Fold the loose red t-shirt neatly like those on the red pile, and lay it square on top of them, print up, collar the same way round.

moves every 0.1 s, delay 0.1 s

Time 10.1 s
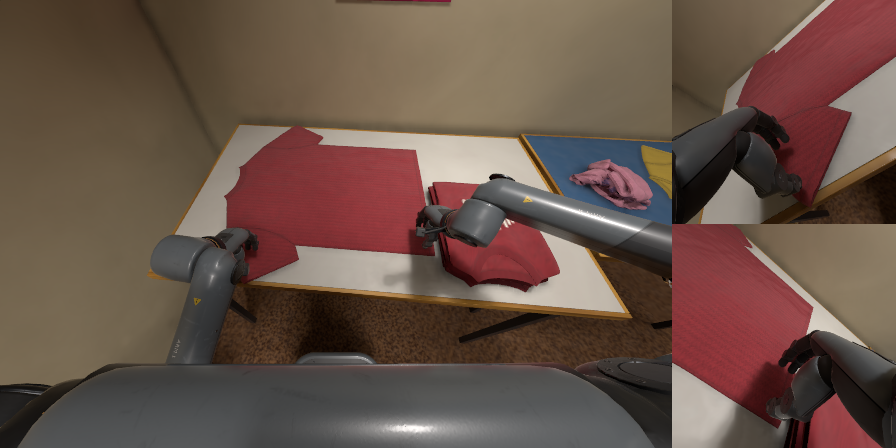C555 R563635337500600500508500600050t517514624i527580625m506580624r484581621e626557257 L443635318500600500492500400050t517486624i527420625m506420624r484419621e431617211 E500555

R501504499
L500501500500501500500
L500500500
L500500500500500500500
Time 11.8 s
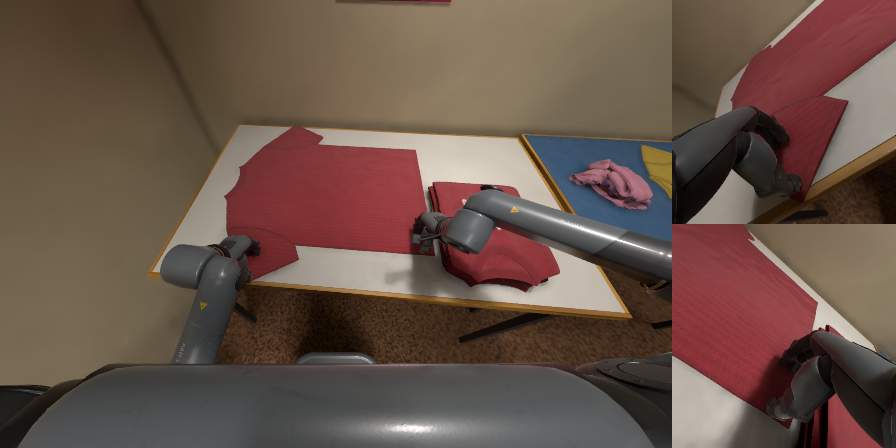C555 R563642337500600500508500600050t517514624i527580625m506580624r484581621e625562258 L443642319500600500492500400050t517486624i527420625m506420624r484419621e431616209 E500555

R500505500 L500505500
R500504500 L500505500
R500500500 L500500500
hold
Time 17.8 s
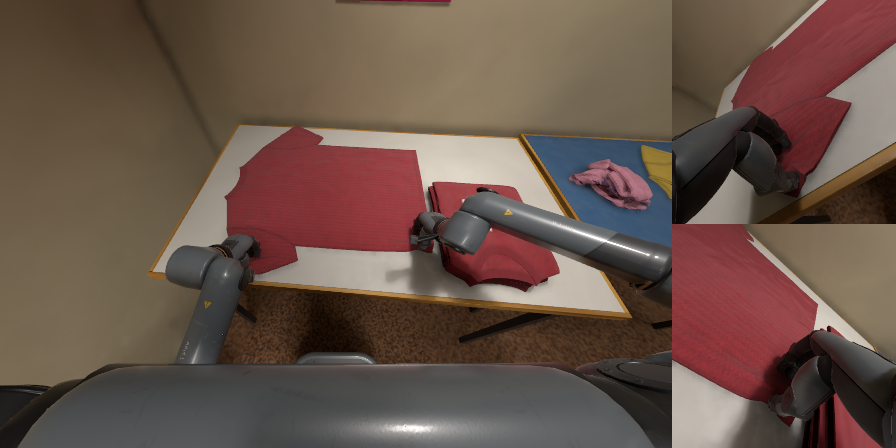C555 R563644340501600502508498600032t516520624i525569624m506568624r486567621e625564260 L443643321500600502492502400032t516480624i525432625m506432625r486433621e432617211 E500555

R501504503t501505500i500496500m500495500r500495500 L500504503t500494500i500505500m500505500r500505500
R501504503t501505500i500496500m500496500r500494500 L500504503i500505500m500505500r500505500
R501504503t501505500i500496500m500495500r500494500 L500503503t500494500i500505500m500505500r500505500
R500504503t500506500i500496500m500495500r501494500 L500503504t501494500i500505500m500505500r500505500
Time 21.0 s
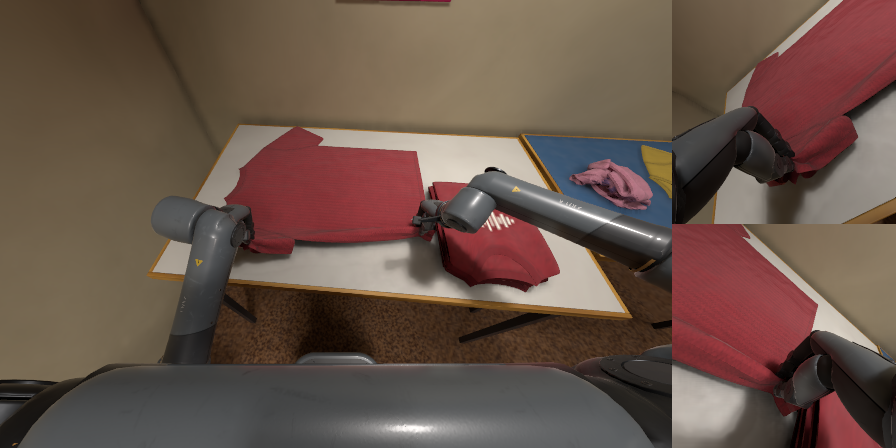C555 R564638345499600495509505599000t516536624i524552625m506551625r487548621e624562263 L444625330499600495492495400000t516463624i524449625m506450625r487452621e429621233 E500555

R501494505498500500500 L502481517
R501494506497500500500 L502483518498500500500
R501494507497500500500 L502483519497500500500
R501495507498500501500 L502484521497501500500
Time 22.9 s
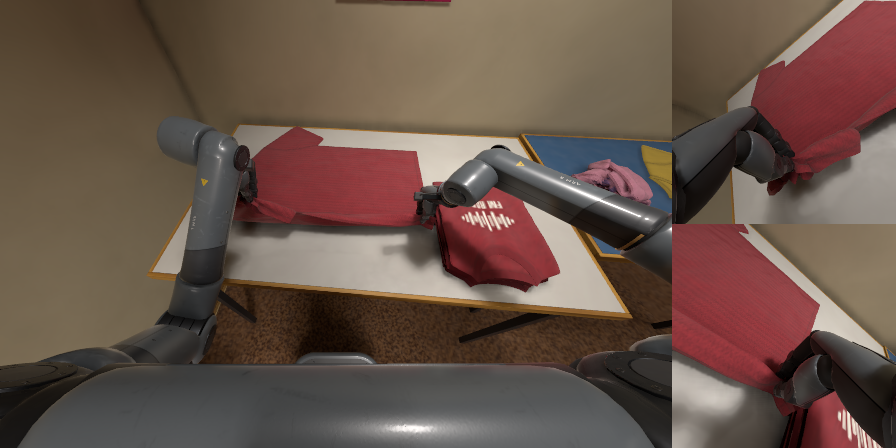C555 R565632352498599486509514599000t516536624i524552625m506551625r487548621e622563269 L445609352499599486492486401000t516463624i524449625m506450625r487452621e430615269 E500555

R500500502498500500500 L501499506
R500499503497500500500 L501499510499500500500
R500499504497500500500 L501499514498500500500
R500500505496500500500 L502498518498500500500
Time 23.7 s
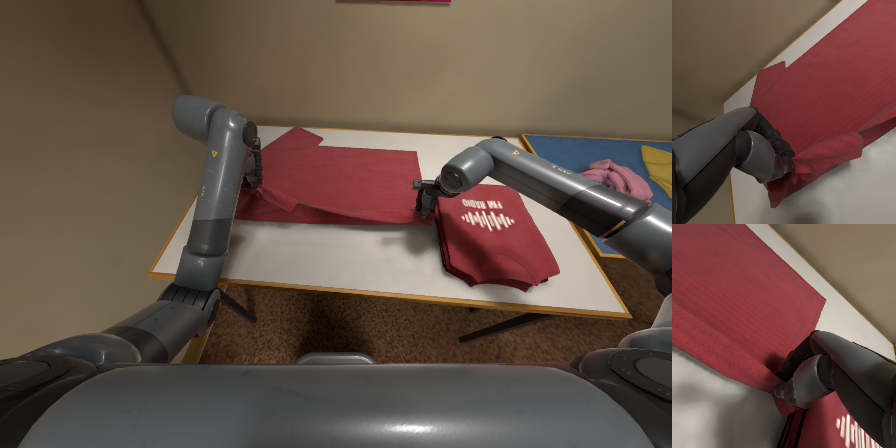C555 R565632356498597474508526596000t516536624i524552625m506551625r487548621e618566275 L446608366498598480492480402000t516463624i524449625m506450625r487452621e431608282 E500555

R500500508493499500500 L503501525498500500500
R500501507493499500500 L503505526498500500500
R500501507494500501500 L502508526497500501500
R501502507494501501500 L502511525
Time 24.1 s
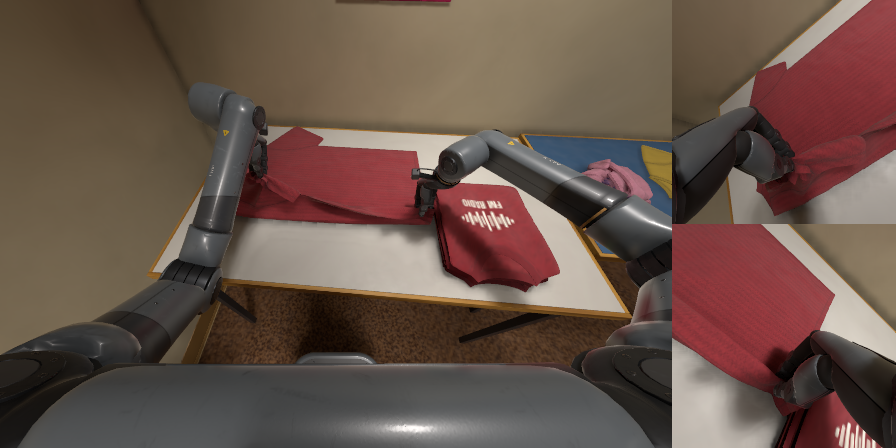C555 R565632359497594465508535593000t516536624i524552625m506551625r487548621e615568280 L447611378498597475492475403000t516463624i524449625m506450625r487452621e433601290 E500555

R501503507493500500500 L503514524498500500500
R501503507494500500500 L503516523498500500500
R500503507494500501500 L503516522499500500500
R500504506493500501500 L502516519499500500500
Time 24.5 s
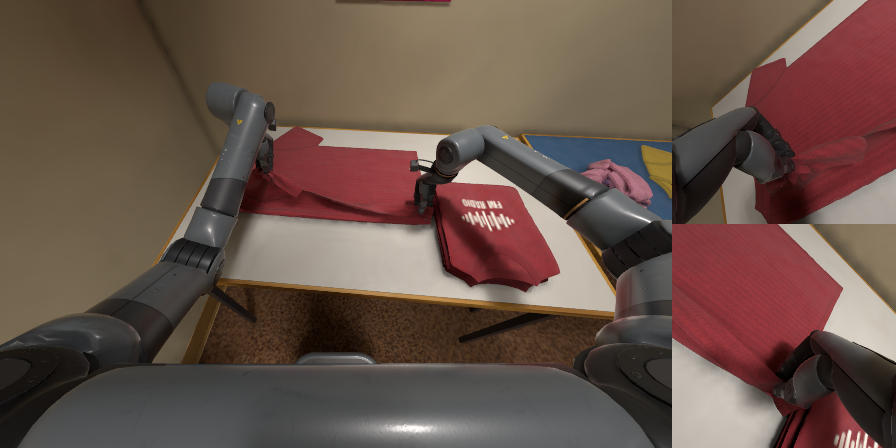C555 R565634361496589456507545589000t515536624i524552625m506551625r487548621e610569285 L448617388498596472492472404000t516463624i524449625m506450625r487452621e435596296 E500555

R501504506494500500500 L502516518499500500500
R501505506494500500500 L502518517
R500505506494500500500 L503520516500500500500
R500506506494500500500 L503521515499500500500
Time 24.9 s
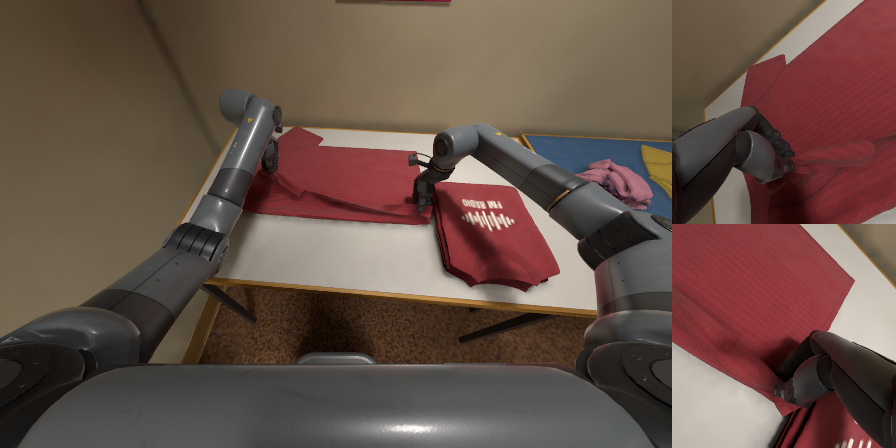C555 R565636364496585448507552585000t515536624i524552625m506551625r487548621e607570289 L449624395498596471492470405000t516463624i524449625m506450625r487452621e436592300 E500555

R501507505494500500500 L502521514
R501508504494500501500 L502521513500500500500
R500507504495500501500 L502521511
R500507503495500500500 L501518508500500500500
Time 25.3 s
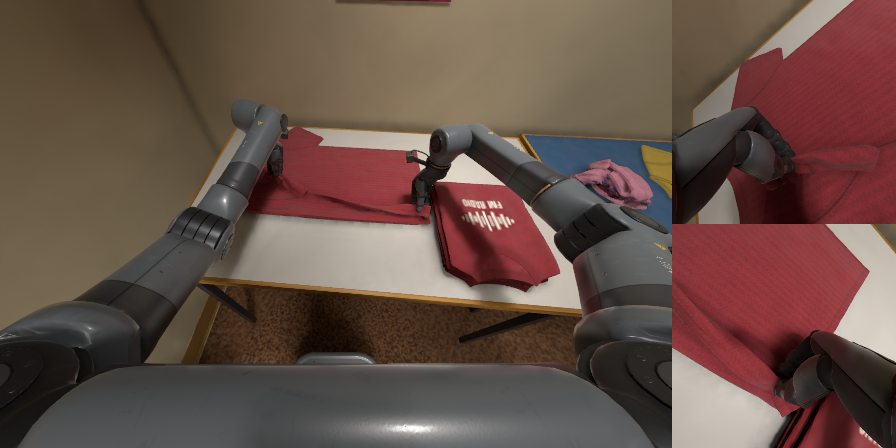C555 R566639365495580440507560580000t515536624i524552625m506551625r487548621e601572293 L449633401498595469492469405000t516463624i524449625m506450625r487452621e440586304 E500555

R500505502496500500500 L501515506
R500504502 L501511504
R500503501499500500500 L501507502
R500501500 L500503501
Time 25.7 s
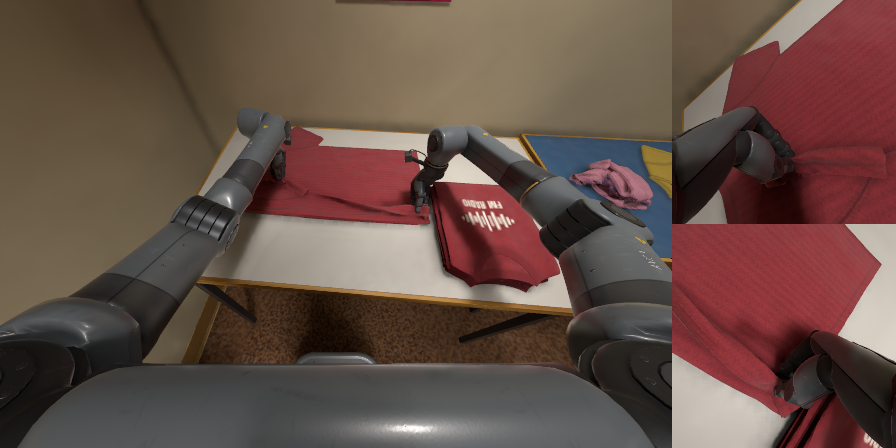C555 R565641367495577436507564576000t515536624i524552625m506551625r487548621e597573297 L450640404498595469493469405000t516463624i524449625m506450625r487452621e444581307 E500555

hold
hold
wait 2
R500500500t505531485i499484492m500492495r500502501 L500500500t505469486i499518492m500509495r500498500
R500500501t503513494i500499497m500504498r499512502 L501500501t503487494i500503497m500496498r499493500
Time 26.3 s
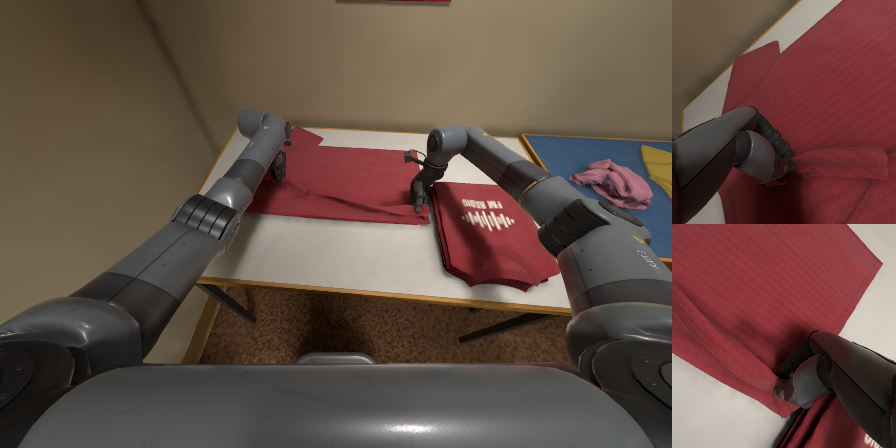C555 R566641367495577436507564576000t515536624i524552625m506551625r487548621e597573297 L449640404498595469493469405000t516463624i524449625m506450625r487452621e444581307 E500555

R500499503501500500500t502492500i502518502m500517500r498521501 L501499502501501500500t501509500i501484500m500486500r498476502
R500499503502500500500t501483500i501515500m500521500r498522500 L500499503t501518500i502479500m500482500r498477500
R500498503503500500500t501479501i502519500m500518500 L500500503502500500500t501521501i502480500m500486500r498483500
R500499503t500488501i501509499m500510500r499507499 L501500504t500512500i501489499m500488500r499494498
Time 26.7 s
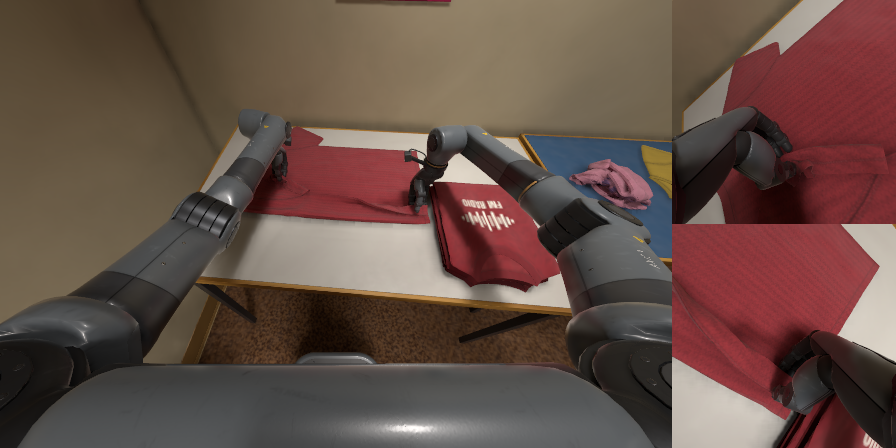C555 R566640368495578438507562578029t517524623i526569625m506569624r485571622e597572297 L450640405497596471492471405028t517476624i526430625m506433625r485429622e444580307 E500555

R501500504502500500500i500504500m500506501 L500500503502500500500t500504500i500497500m500493500r500498499
R501500504503500500500m500505501 L500500504m500496500
R500500504t500501500 L500501504502500500500t500499500
R500500504502500500500 L501499504
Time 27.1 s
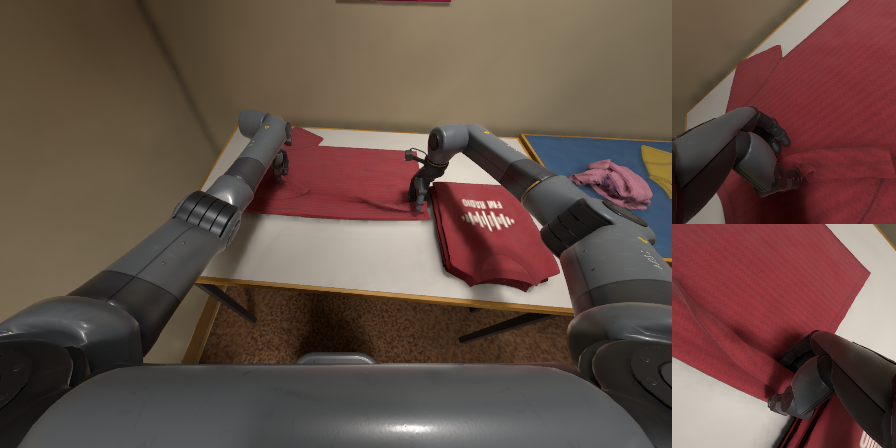C555 R566640370495580441507559580038t517520624i526573625m506574624r485573621e597572297 L450640407498596473492473404037t517480624i526427625m506427624r485427621e444580308 E500555

R500500504503499500500 L501500503501500500500
R500500503m500502501 L501500503502500500500
R501500502501500499500 L500501502
R500499502m500501501
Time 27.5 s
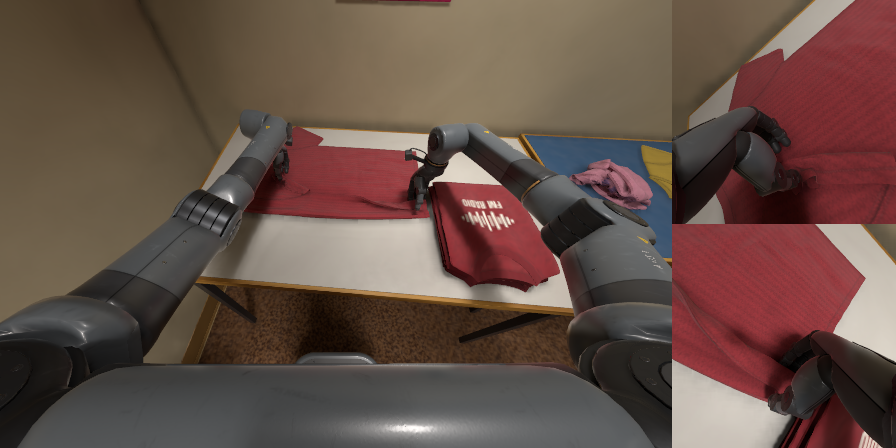C555 R566640371496582443507557582038t517520624i526573625m506575625r485573621e597572297 L450640408497597475492475403036t517479623i526427625m506427624r485427621e445579308 E500555

R500499501501500500500m500500501 L500499501
R500500500m500499500
hold
Rm500499499
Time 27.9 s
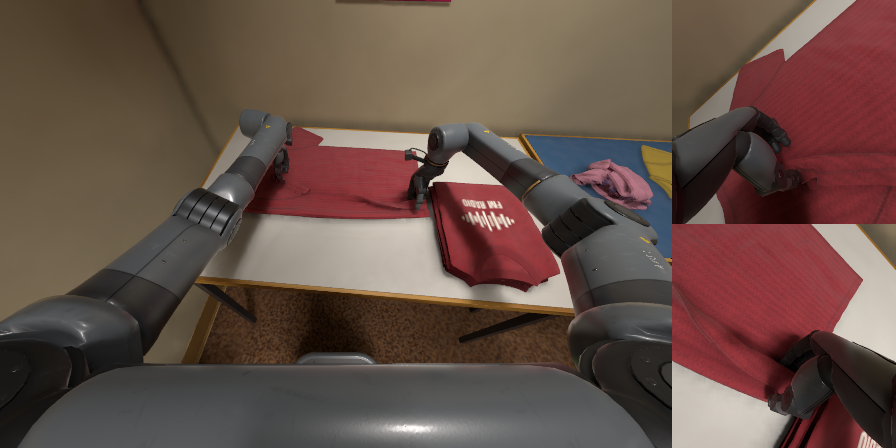C555 R566640372496583444507556582037t517520624i526573625m506574625r485573621e598572296 L450640408497597475492475403036t517479623i526427625m506427624r485427621e445579308 E500555

hold
Rm500499500
R500500500502500500500 L500501500502500499500
R500500500505500500500 L499501500505499499500
R500499499509500499500 L498501500507499499500
R500499499513501499500 L499500500510500499500
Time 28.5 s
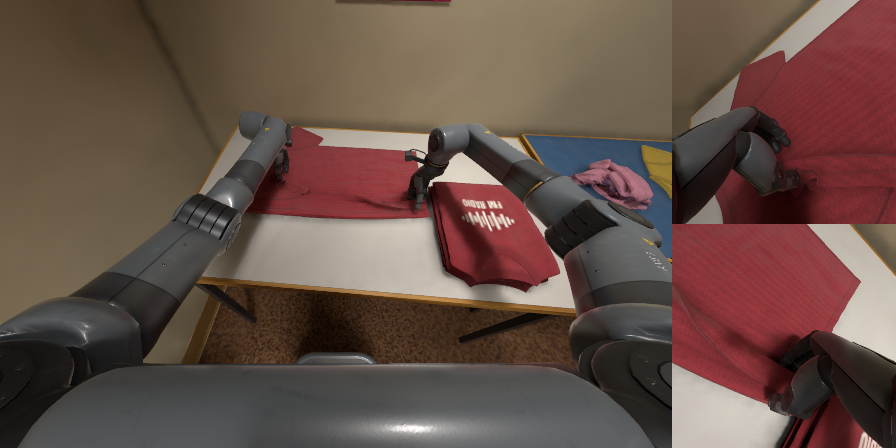C555 R566640372496586448507552585036t517520624i526573625m506573625r485573621e601572294 L450640408498598480492480402036t517479623i526427625m506427624r485427621e442585305 E500555

R500499501515501499500 L500501501511500499500
R500499503516500499500 L500502502511499499500
R500499505516500499500 L501501504511499499500
R500500506517500499500 L501501504510500499500
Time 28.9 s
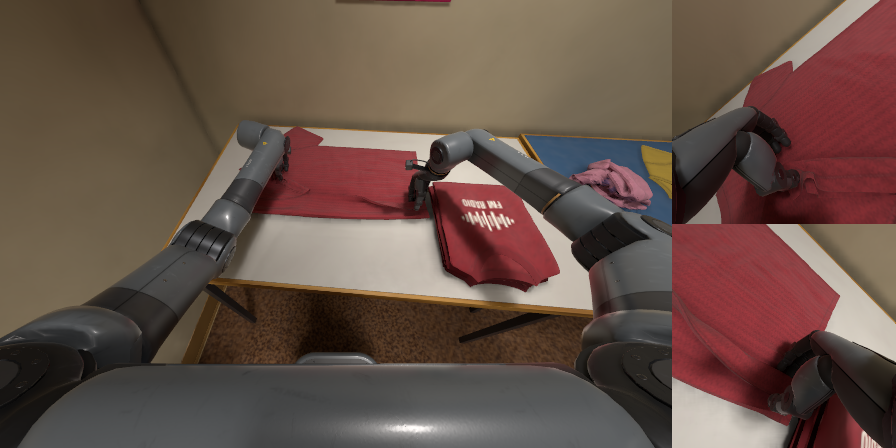C555 R566640374497595469508531595036t517520624i526573625m506573625r485573621e608571287 L450641410500600496492496400036t517479623i526427625m506427624r485427621e439594298 E500555

R500500506517500498500 L502501505509500499500
R500500506516500498500 L503501507509500500500
R500500510516500499500e505505490 L505501510509500500500
R499501513516500499500 L507500514508500499500e501497502
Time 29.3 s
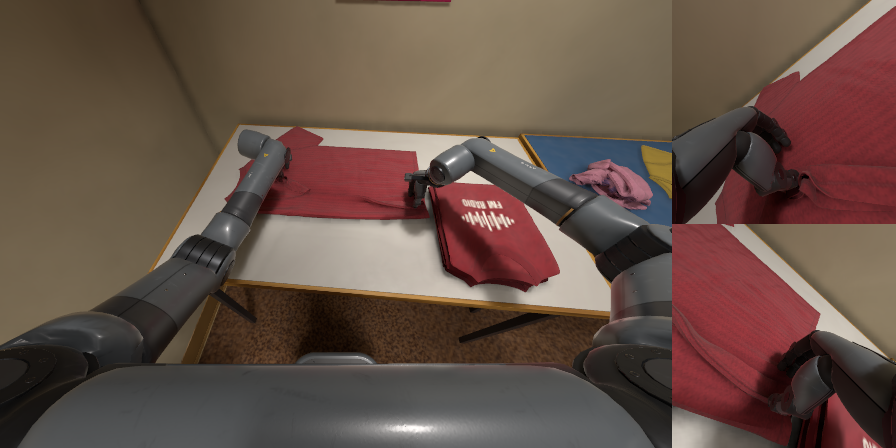C555 R566640377500600491509509599036t517520624i526573625m506573625r485573621e611571283 L451641412501600508492508401036t517479623i526427625m506427624r485427621e439597296 E500555

R499501515515500499500 L509500517507500499500e500492508
R499500515514500499500 L508499517505500500500
R500500512511500499500 L507499514504500500500
R500500509507500499500 L506499509
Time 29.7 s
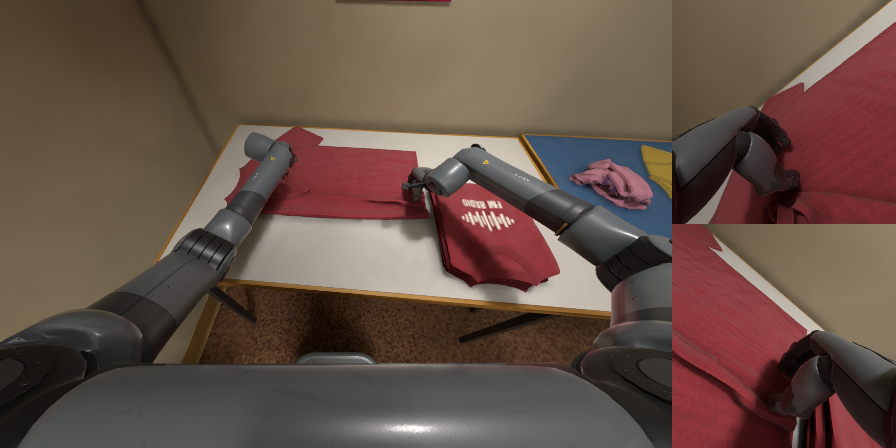C555 R566640384501599516508484598036t517520624i526573625m506573625r485573621e612574280 L455641420502598519492519402036t517479623i526427625m506427624r485427621e441593299 E500555

R500500504504500500500 L503500504
hold
hold
hold
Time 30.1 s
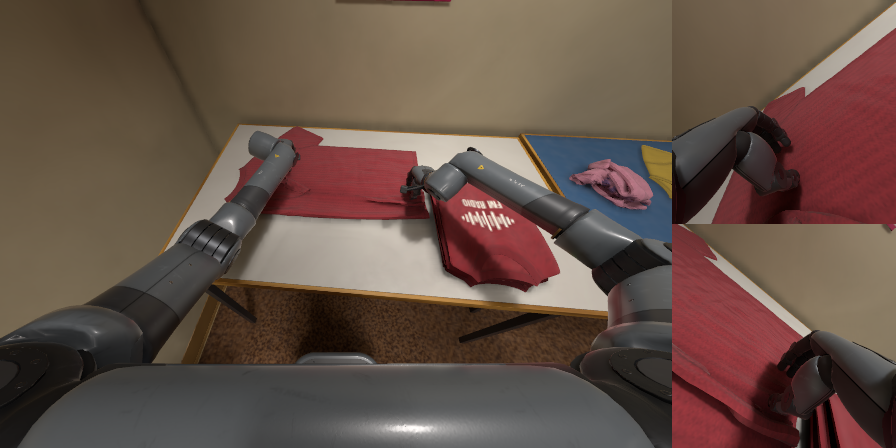C555 R566640386501598521508479597036t517520624i526573625m506573625r485573621e611575280 L456641422502598520492520402036t517479623i526427625m506427624r485427621e442591301 E500555

R500494501498499500500t500503500i500497500m500497500r500497500 L499493500t500498500i500503499m500503500r500503500
R498486502497498500500t500505499m500498499 L497484499498500500500t500497500m500501500
R494475502496497499500t500502500m500498500r500498500 L493474498496500500500t500490499i499507499m500502500
R490468503494495500500t500504499i500497499m500498499r500499500 L490466497495500500500t500499500i500500501
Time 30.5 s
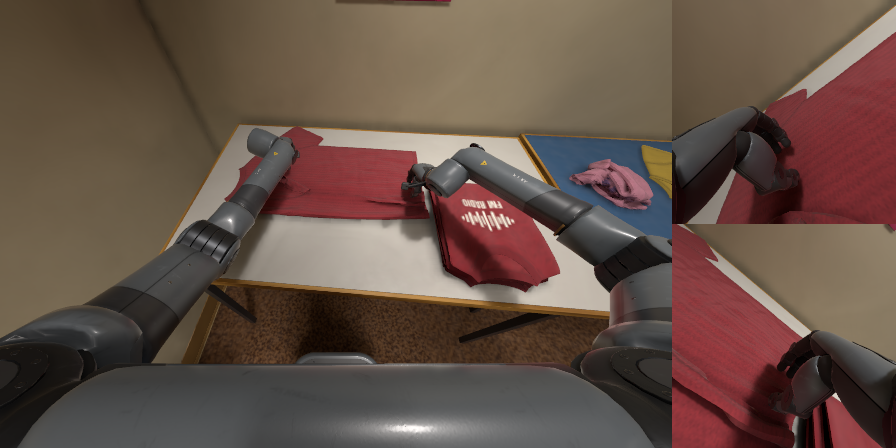C555 R565637387501598519507481598032t517523624i526571625m506571625r485571621e612573281 L456637422502598519492519402033t517478623i526429624m506428624r485429621e441591301 E500555

R486467504494495500500t499500500i500499500m500499500 L486464496494500500500t500493499i500503500m500503500
R484469505494495500500 L482466495494500501500t500503500i500498500m500501500
R480471506495494500500t500499500i500501500 L479470494495501501500
R477473508496494500500 L475473493496501500500t500504501
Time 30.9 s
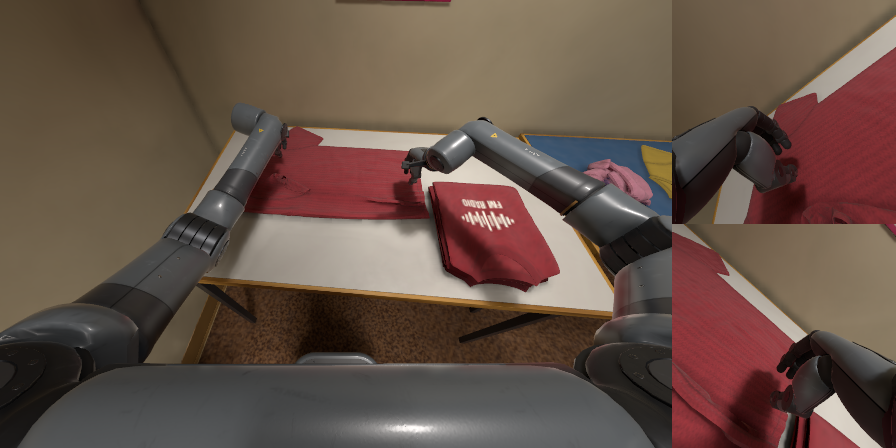C555 R560624388500599510500490599029t517524623i526569625m506570624r485570621e610567286 L450623420501599511492511401025t517472623i525432624m506430624r485430621e437588303 E500555

R472476508496495500500 L471476491496500500500
R469478509497495500500 L467478490497500500500
R465480511497495500500 L462480489497500500500
R463482512498495499500 L459483488497500500500
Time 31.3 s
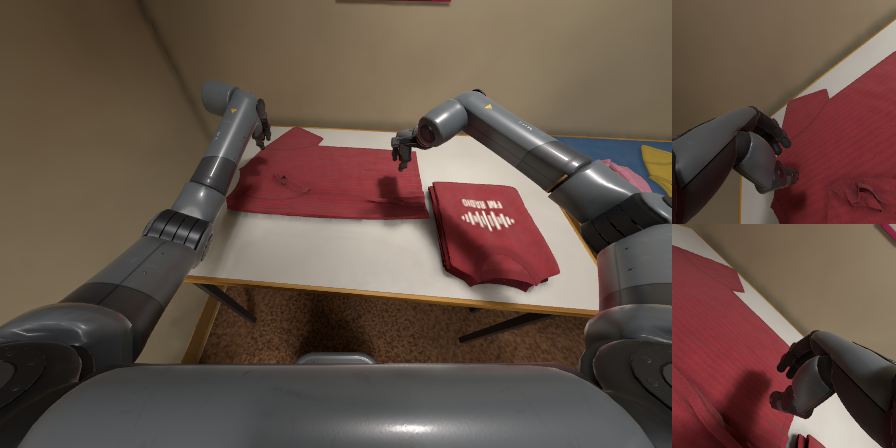C555 R548613391500600504491496600030t517524623i526570624m506570624r485570621e604565294 L438612416501600506492506401030t517476624i526430624m506430624r485430621e430586303 E500555

R461485512499495499500 L458487487498500500500
R463489511499496500500 L460491487
R471493508499497500500 L469494490499500500500
R481496506500498500500 L479497494
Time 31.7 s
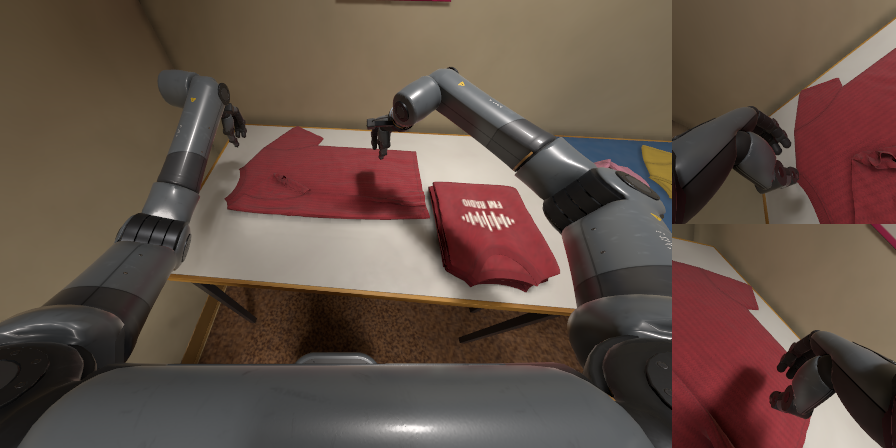C555 R530606397500600501484499599030t517524623i526570624m506570624r485570621e591562305 L418606410501600503492503400030t517476624i526430624m506430624r485430621e420585300 E500555

R491498503 L490498497
hold
hold
hold
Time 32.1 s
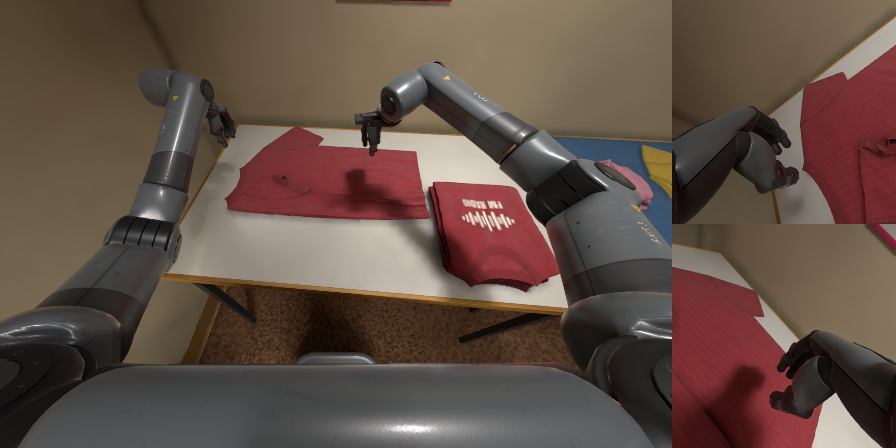C555 R526605398501600501483499598030t517524623i526570624m506570624r485570621e589562306 L414605409500600503492503400030t517476624i526430624m506430624r485430621e418584299 E500555

R500501500e500504499 L500501500
R500505500e499509499 L500506500e497504499
R500513500e500515499 L500513500e497512499
R500521500e500520500 L499520500e499520500
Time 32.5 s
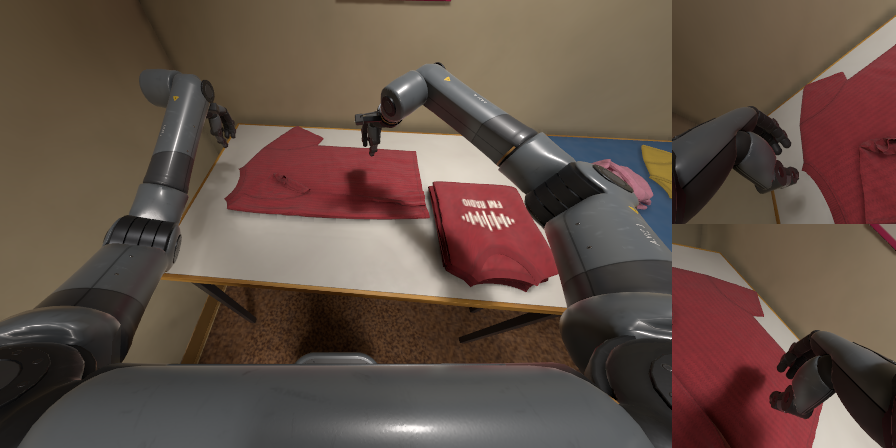C555 R527606398500600501483499598030t517524623i526570624m506570624r485570621e589564306 L414606409500600502492502400030t517476624i526430624m506430624r485430621e418585299 E500555

R500525500e500523500 L500525500e501523500
R500524500e500523499 L500525500e501522499
R500521500e500520500 L500521500e500520499
R500515500e500518500 L500515499e499518501
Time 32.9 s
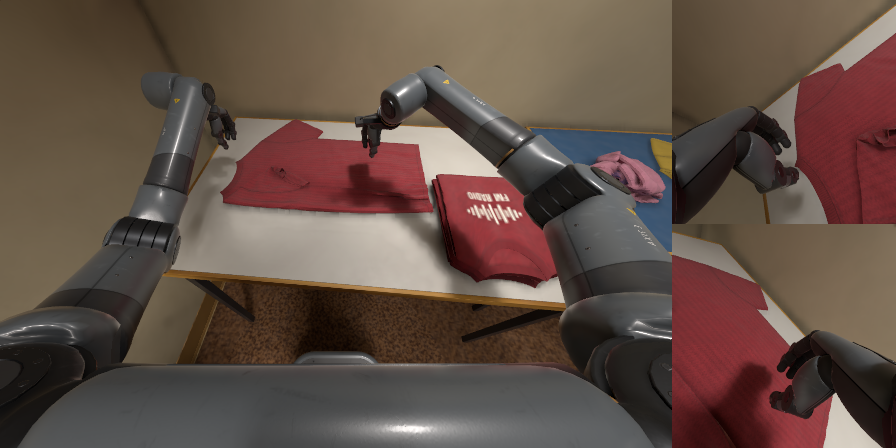C555 R527607398500600501483499598030t517524623i526570624m506570624r485570621e588565305 L414607409500600502492502400030t517476624i526430624m506430624r485430621e418586299 E500555

R500506500e501511500 Le499511501
L500500500
hold
hold
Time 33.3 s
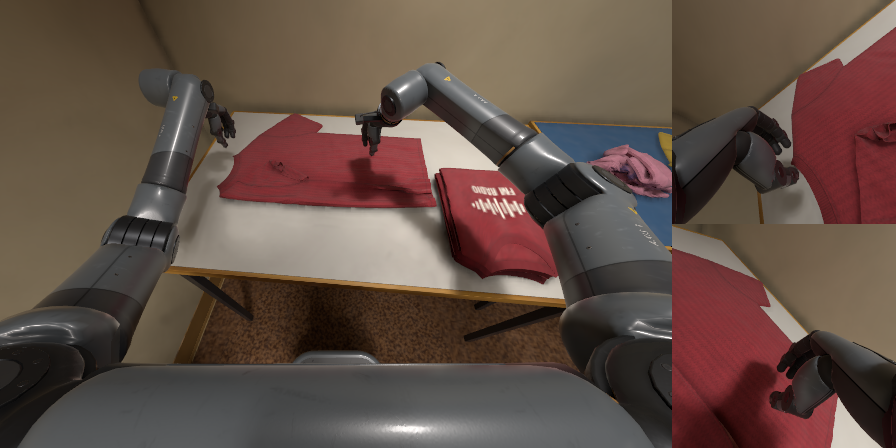C555 R527605398500600501483499598030t517524623i526570624m506570624r485570621e588563305 L414605409500600503492503400030t517476624i526430624m506430624r485430621e418584299 E500555

hold
B501500499
B507500494
B519500484
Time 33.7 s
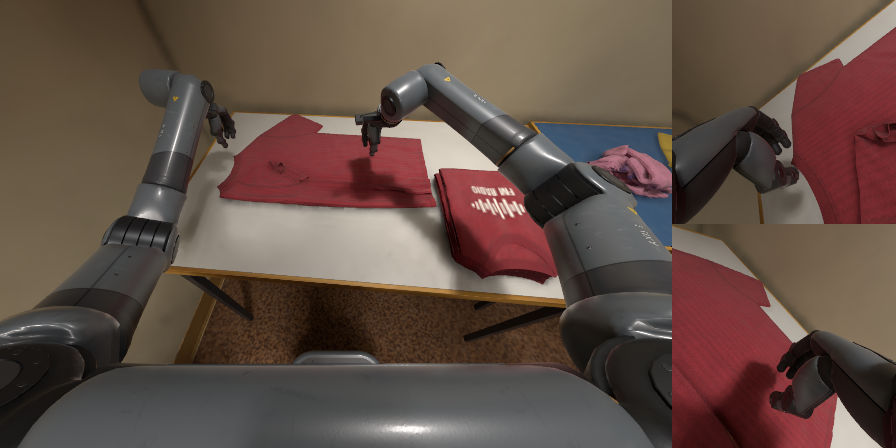C555 R527605398500600501483499598030t517524623i526570624m506570624r485570621e588563306 L414605409500600503492503400030t517476624i526430624m506430624r485430621e418584299 E500555

B532499471
R502504504 L503503505 B543498460
B551498455
R503502501 B555498455
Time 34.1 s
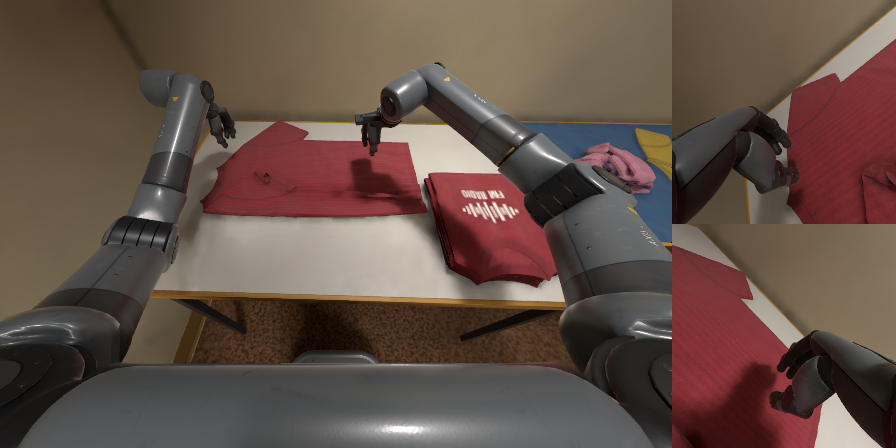C555 R527605398501600502483499598030t517524623i526570624m506570624r485570621e589563306 L414605409501600503492503400030t517476624i526430624m506430624r485430621e418585300 E500555

L500500500 B553498456
B549498458
B541498465
B530499475
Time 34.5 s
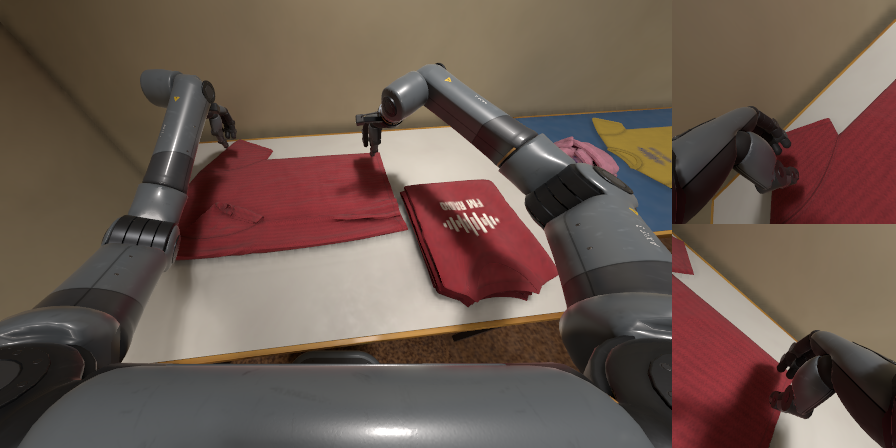C555 R527606398500600501483499598030t517524623i526570624m506570624r485570621e590563306 L414606409500600502492502400030t517476624i526430624m506430624r485430621e419584302 E500555

R499498498 L499498497 B517500487
L497497495
R497496496
hold
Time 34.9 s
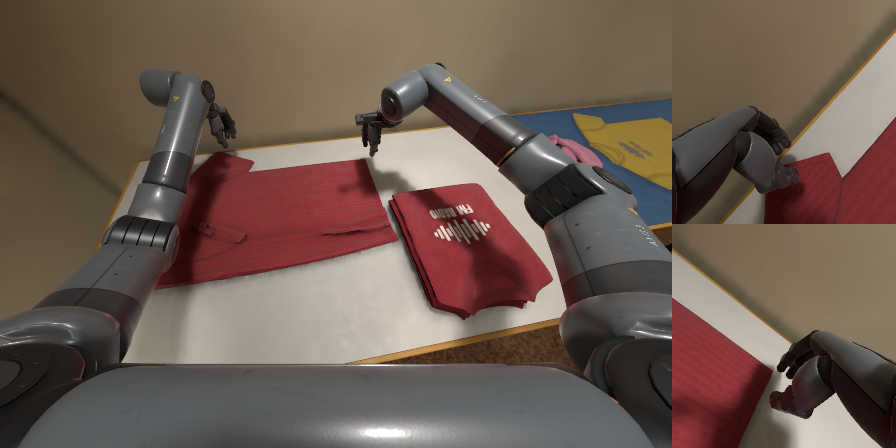C555 R527606398500600501483499598030t517524623i526570624m506570624r485570621e588563305 L414606408500600502492502400030t517476624i526430624m506430624r485430621e418584298 E500555

hold
hold
hold
hold
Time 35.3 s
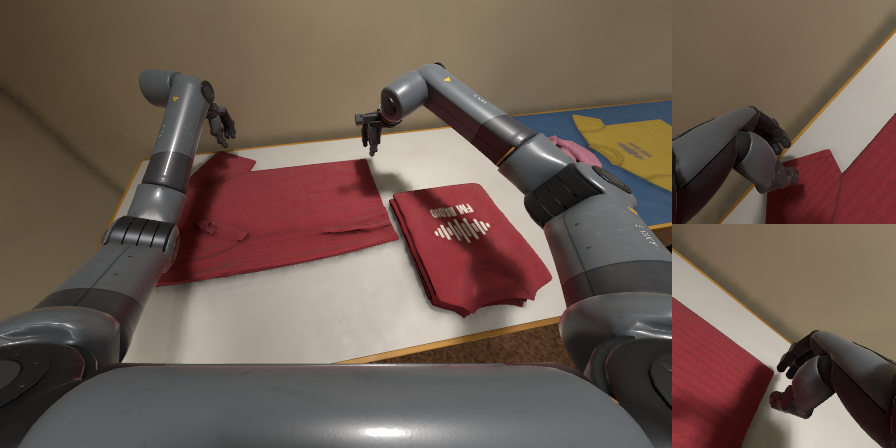C555 R527606398500600501483499598030t517524623i526570624m506570624r485570621e588563305 L414606408500600502492502400030t517476624i526430624m506430624r485430621e417584298 E500555

hold
R499502501 L499502500500501500500
R498506503 L498506502
R497510505 L496510503500502500500
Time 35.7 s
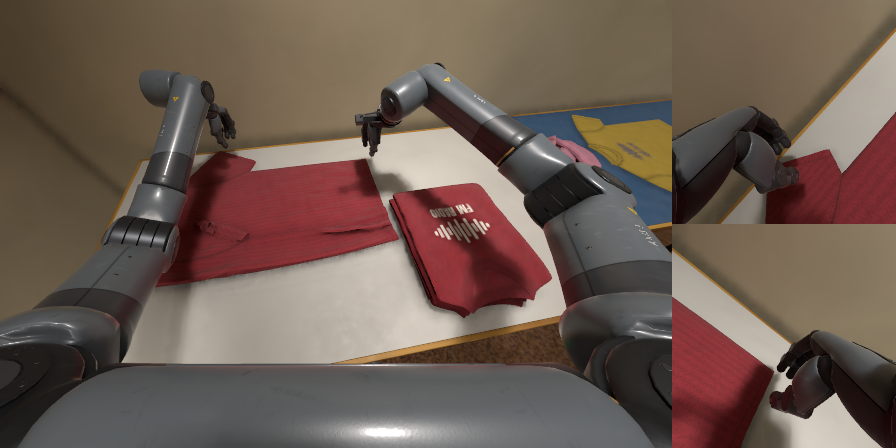C555 R527606398500600501483499598030t517524623i526570624m506570624r485570621e588563306 L414606409500600502491503400030t517476624i526430624m506430624r485430621e418584299 E500555

R496513506 L495513503500504500500
R495514507 L494514503500504500500
R494515507 L494514504500504500500
R495515508 L495515504500504500500
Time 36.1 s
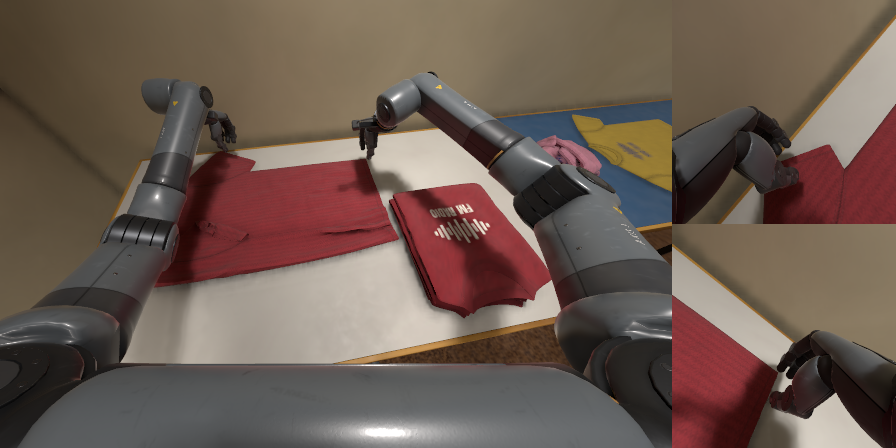C555 R524612401500600501483499598030t517524623i526570624m506570624r485570621e584565307 L411612410500600502486502401030t517476624i526430624m506430624r485430621e418583300 E500555

R495515508 L495516504500504500500
R495515508 L494516504500504500500
R494515507501499501500 L494515504500504500500
R495515507 L495514504500504500500
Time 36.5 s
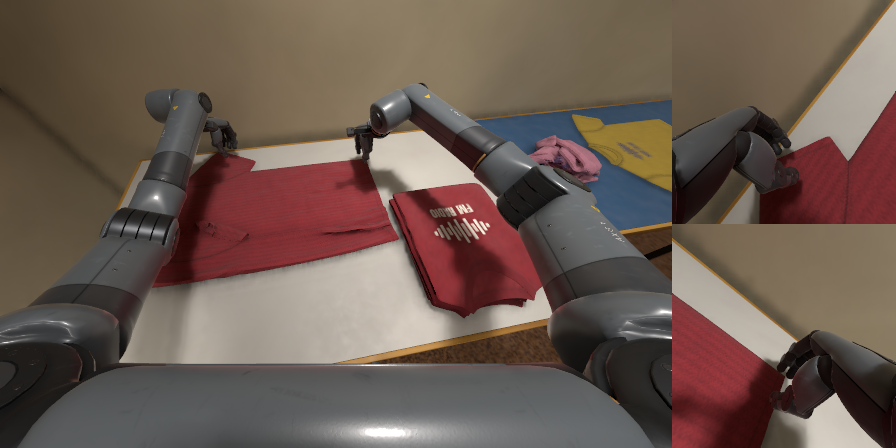C555 R522618404500600501483499598030t517524623i526570624m506570624r485570621e580567308 L409618412500600502481502402030t517476624i526430624m506430624r485430621e419581301 E500555

R496514506 L496513503500504500500
R496510505 L496510503501503500500
R497506503 L497507502501502500500
R498503501 L499503501500501500500
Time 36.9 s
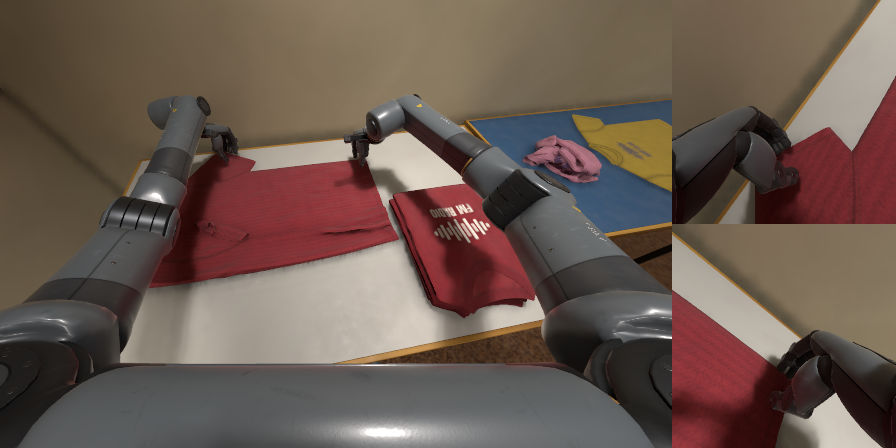C555 R520624407500600502482498598030t517524623i526570624m506570624r485570621e575569309 L406624414500600502475502403030t517476624i526430624m506430624r485430621e420577304 E500555

hold
hold
hold
hold
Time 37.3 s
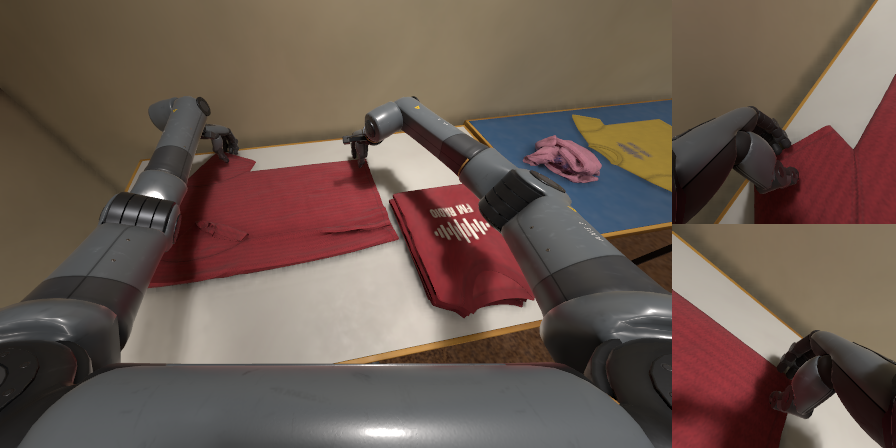C555 R520625408500600502482498598030t517524623i526570624m506570624r485570621e575569309 L406625414500600502475502403030t517476624i526430624m506430624r485430621e420576305 E500555

R500502500 L500502499
R501504500 L500504500
R500505500 L500505500
R500505500 L500505500
